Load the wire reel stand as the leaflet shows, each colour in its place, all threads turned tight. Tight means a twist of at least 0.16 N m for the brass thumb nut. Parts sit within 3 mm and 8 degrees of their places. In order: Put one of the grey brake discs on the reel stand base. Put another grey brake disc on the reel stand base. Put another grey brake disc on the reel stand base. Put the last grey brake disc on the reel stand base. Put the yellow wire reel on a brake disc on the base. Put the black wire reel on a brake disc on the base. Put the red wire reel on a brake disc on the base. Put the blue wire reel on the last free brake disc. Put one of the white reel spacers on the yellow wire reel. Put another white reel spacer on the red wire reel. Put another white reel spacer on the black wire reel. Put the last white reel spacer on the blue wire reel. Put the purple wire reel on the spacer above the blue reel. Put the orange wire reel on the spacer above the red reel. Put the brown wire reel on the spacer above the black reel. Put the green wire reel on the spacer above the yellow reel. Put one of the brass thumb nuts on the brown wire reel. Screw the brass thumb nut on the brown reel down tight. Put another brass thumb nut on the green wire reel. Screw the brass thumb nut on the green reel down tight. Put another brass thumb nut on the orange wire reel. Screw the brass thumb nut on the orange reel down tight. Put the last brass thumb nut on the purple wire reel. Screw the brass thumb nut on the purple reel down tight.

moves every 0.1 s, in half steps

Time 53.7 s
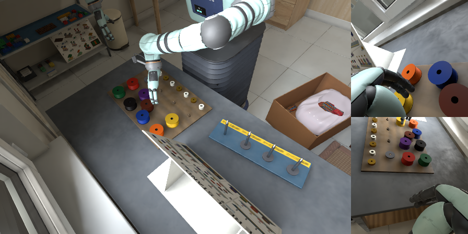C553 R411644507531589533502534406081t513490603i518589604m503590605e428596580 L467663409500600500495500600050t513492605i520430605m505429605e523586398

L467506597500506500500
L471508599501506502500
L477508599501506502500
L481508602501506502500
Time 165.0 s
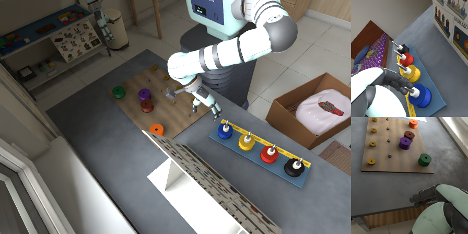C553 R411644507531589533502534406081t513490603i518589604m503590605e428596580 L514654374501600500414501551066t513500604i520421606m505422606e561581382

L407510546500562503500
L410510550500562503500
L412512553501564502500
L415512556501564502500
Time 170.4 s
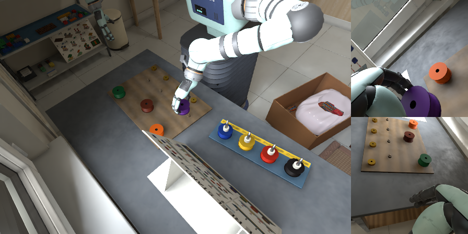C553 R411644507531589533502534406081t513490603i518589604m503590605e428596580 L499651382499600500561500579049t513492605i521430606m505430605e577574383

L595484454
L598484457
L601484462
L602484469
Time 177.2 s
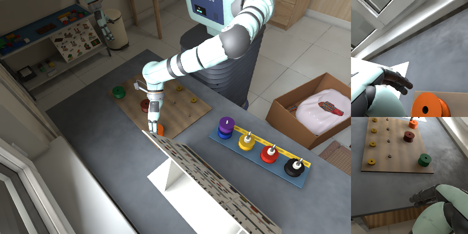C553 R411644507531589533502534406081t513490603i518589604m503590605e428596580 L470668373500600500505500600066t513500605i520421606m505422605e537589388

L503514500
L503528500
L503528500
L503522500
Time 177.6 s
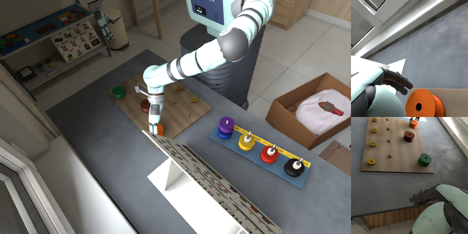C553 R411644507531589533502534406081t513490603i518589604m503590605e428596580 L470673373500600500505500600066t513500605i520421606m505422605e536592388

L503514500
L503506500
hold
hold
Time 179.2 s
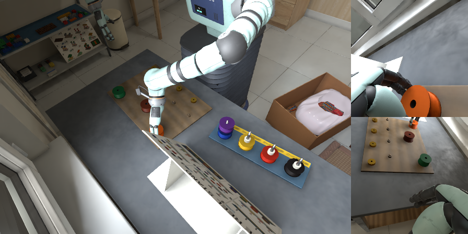C553 R411644507531589533502534406081t513490603i518589604m503590605e428596580 L470676373500600500505500600049t513491605i520430605m505430605e535594388

L503474500
L504450499
L513426498
L528416494
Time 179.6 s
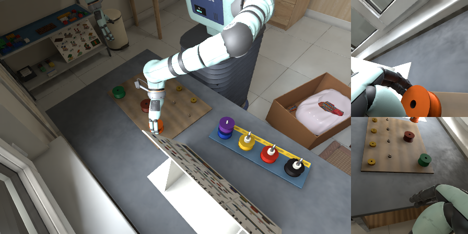C553 R411644507531589533502534406081t513490603i518589604m503590605e428596580 L471664373500600500505500600049t513491605i520430605m505431605e538587388

L558436484
L587466476
L599480472
L601484468
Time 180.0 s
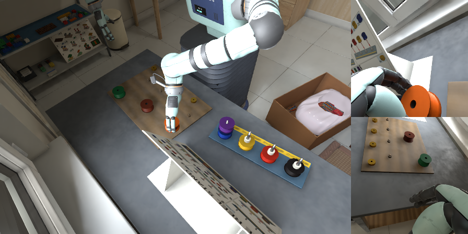C553 R411644507531589533502534406081t513490603i518589604m503590605e428596580 L489657367500600500506500600049t513491605i520430605m505431605e555579383

L597484463
L594482455
L589482449
L588484447
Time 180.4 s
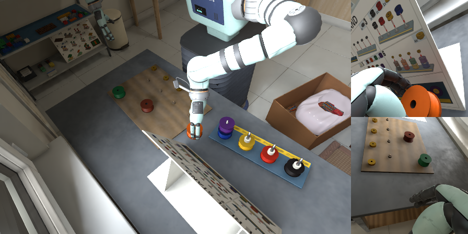C553 R411644507531589533502534406081t513490603i518589604m503590605e428596580 L509654357500600500506500600049t513491605i520430605m505431605e576576382

L589484449
L590484453
L593484458
L596484461
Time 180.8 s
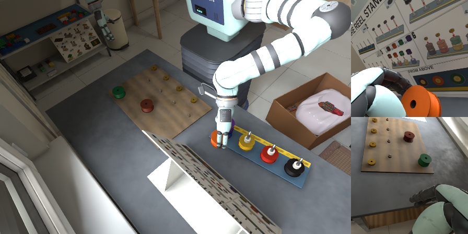C553 R411644507531589533502534406081t513490603i518589604m503590605e428596580 L529651346500600500506500600049t513491605i520430605m505431605e596577386

L596484468
L598484477
L599486486
L601486495
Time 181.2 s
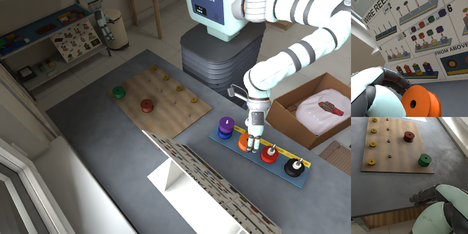C553 R411644507531589533502534406081t513490603i518589604m503590605e428596580 L551648341500600500506500600049t513491605i520430605m505431605e614579395

L601484502
L598486507
L579498509t500486498i500506500
L554512509e530512530
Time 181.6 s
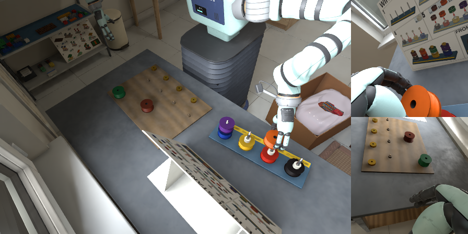C553 R411644507531589533502534406081t513490603i518589604m503590605e428597580 L570648342500600500506500600049t513491605i520430605m505431605e629581407

L529516506
L510512503
L504506502
hold
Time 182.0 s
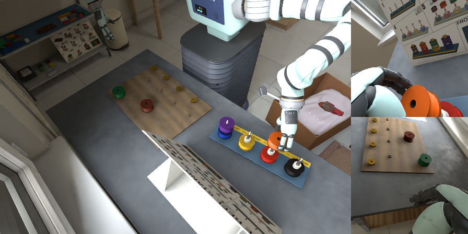C553 R411644507531589533502534406081t513490603i518589604m503590605e428597579 L573651342500600500505500600048t513491605i520429605m505431605e631582409

hold
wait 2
L498496501
L497496502
hold
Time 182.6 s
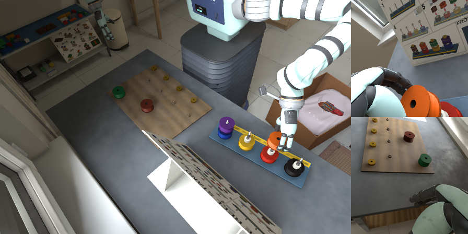C553 R411644507531589533502534406081t513490603i518589604m503590605e428597579 L573651342500600500505500600048t513491605i520429605m505431605e631582409

hold
hold
L502500503
L503506500
L503512500
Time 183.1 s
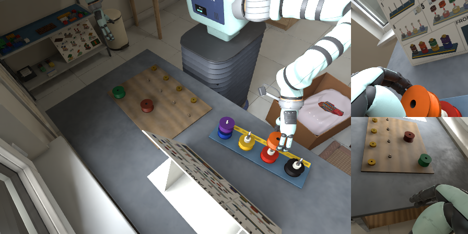C553 R411644507531589533502534406081t513490603i518589604m503590605e428597580 L573652342500600500505500600048t513491605i520429605m505431605e630582408

L501516502
L501514502
L501510502
L500504503
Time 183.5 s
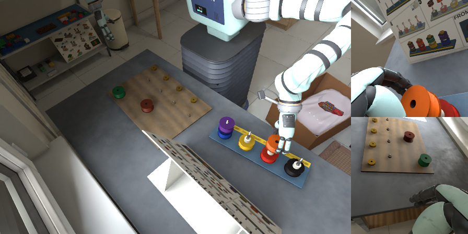C553 R411644507531589533502534406081t513490603i518589604m503590605e428597580 L573655342500600500505500600048t513491605i520429605m505431605e629582407

hold
L501496502
hold
L501500502
L501514502
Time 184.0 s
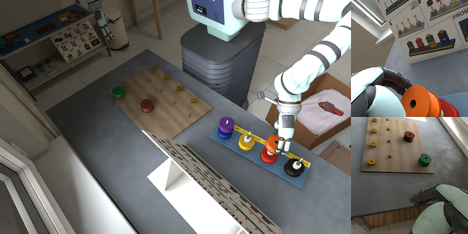C553 R411644507531589533502534406081t513490603i518589604m503590605e428597580 L573656342500600500505500600048t513491605i520429605m505430605e629582407

L501528502
L501526502
L501518502t501490499i499505500m500505499
L501508502t500497500i500502500m500502500
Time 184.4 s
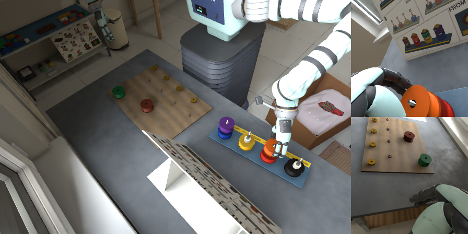C553 R411644507531589533502534406081t513490603i518589604m503590605e428597579 L573662342500600500505500600049t513491604i520429605m505430605e627581404

Lt500501500i500499500m500499500
Lt500501500i500498500m500499500
Lt500501500i500498500m500498500
Lt500502500i500497500m500498500
Lt500505500i500496500m500495500
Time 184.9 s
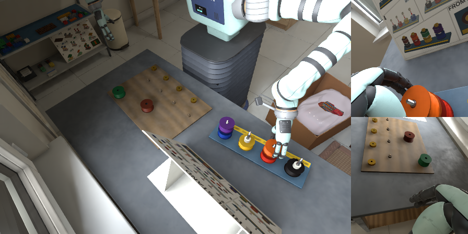C553 R411644507531589533502534406081t513490603i518589604m503590605e428597580 L573663342500600500505500600054t513494605i520427605m505428605e626581404

Lt500504500i500497500
hold
hold
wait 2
L501474502t500503500i500497500m500497500
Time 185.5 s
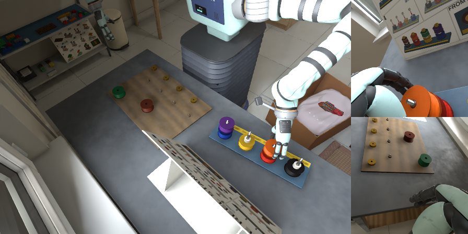C553 R411644507531589533502534406081t513490603i518589604m503590605e428597580 L573663342500600500505500600061t513497605i520424606m505424605e626581404

L496452501
L468448501t500502500
L437456499
L413476500
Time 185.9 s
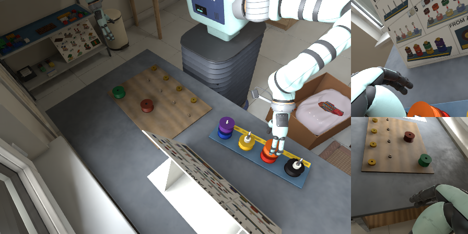C553 R411644507531589533502534406081t513490603i518589604m503590605e428597580 L565653342500600500505500600066t512500605i520421606m505421605e625580403

L401496504
L399504508
L401504514
L401502521
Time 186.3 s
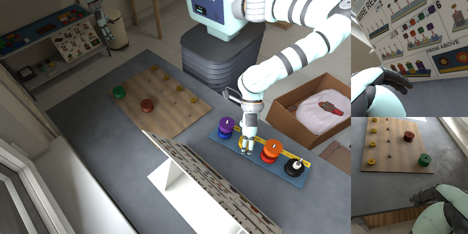C553 R411644506531589533502534406081t513490603i518589604m503590605e428597579 L543654344501600500505500600066t512500605i520421606m505421605e609578391

L402502526
L403502530
L405504536
L409502545
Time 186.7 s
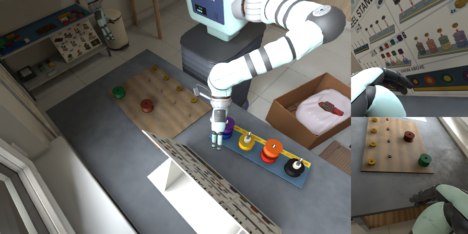C553 R411644507531589533502534406081t513490603i518589604m503590605e428596580 L521655351501600500505500600066t512500605i520421606m505421605e589578383

L414502552e409500485
L416502558e408498491
L418502561e410500497
L420504564
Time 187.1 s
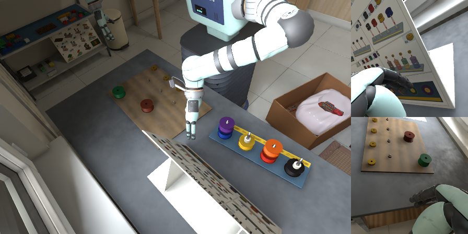C553 R411644507531589533502534406081t513490603i518589604m503590605e428596580 L501656363501600500505500600066t512500605i520421606m505421605e570578381

L426504568
L429502572
L433504574501500502500
L437504579
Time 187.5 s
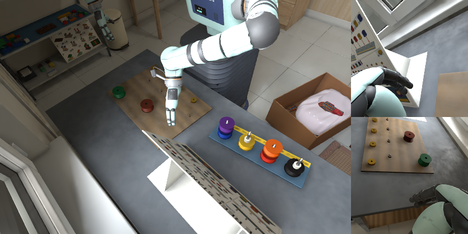C553 R411644507531589533502534406081t513490603i518589604m503590605e428596580 L485658379500600500505500600066t512500605i520421606m505421605e550579385

L439504583
L444504582
L444504582
L434506572
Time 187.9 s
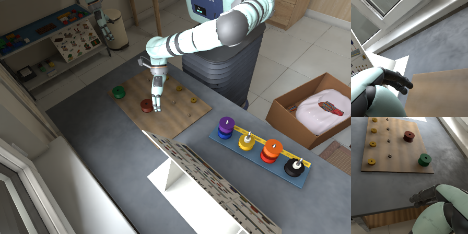C553 R411644507531589533502534406081t513490603i518589604m503590605e428596580 L471659398500600500505500600066t512500605i520421606m505421605e532580393

L427510559
L439520543
L459532525
L481532512
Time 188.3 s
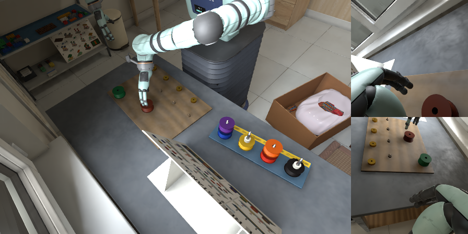C553 R411644507531589533502534406081t513490603i518589604m503590605e428596580 L458665408501600500505500600066t512500605i520421606m505421605e519586402

L497524502
L502512499
hold
hold
hold
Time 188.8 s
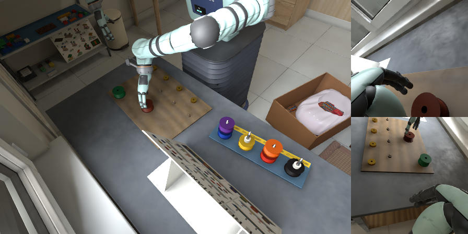C553 R411644507531589533502534406081t513490603i518589604m503590605e428596580 L457668408500600500505500600066t512500605i520421606m505421605e518589403

hold
L506498498
hold
L504496499
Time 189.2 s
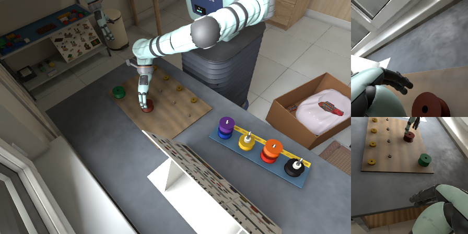C553 R411644507531589533502534406081t513490603i518589604m503590605e428596580 L457668408500600500505500600066t512500605i520421606m505421605e518589402

hold
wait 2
L502514499
L502530499
L503530500
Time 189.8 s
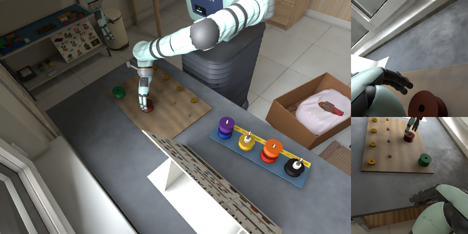C553 R411644507531589533502534406081t513490603i518589604m503590605e428596580 L457672408500600500505500600066t512500605i520421606m505421605e517592403

L503522500
L503512500
L503506500
L503502500
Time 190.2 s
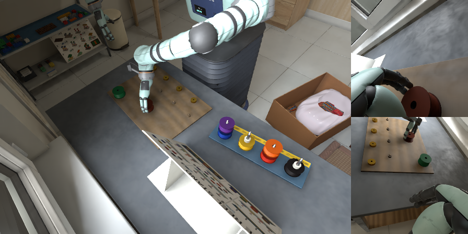C553 R411644507531589533502534406081t513490603i518589604m503590605e428596580 L457676408500600500505500600066t512500605i520421606m505421605e517594403

hold
hold
Lt500495500i500505500m500505500
Lt500489500i500510500m500511500
Lt500489500i500511500m500511500
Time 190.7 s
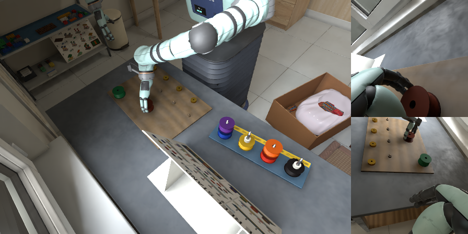C553 R411644507531589533502534406081t513490603i518589604m503590605e428596580 L457676408500600500505500600057t513496605i520426606m505426605e517594403

Lt500496500i500501500m500501500
L503498500t501493500i499501500m500501499
Lt501487499i499504500m500504499
Lm500506499
Lt500487499i500508500m500508499
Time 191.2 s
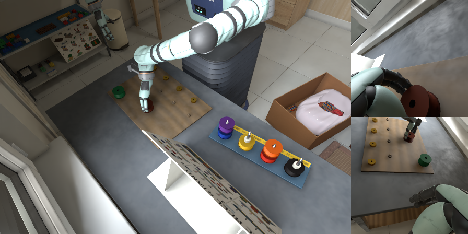C553 R411644507531589533502534406081t513490603i518589604m503590605e428596580 L457676408500600500505500600049t513491605i520428606m505429605e517595403

hold
Lt500487499i499509499m500508499
Li499508499
L508486497
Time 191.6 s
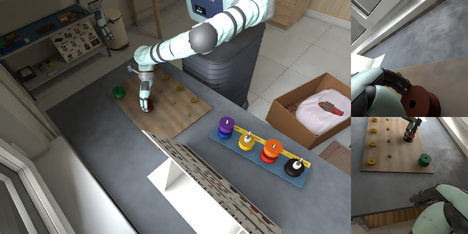C553 R411644507531589533502534406081t513490603i518589604m503590605e428596580 L457676408500600500505500600049t512491605i520430605m505430605e517595403

L518468491
L539458476500498500500e535474469
L567462456
L580470436500498500500
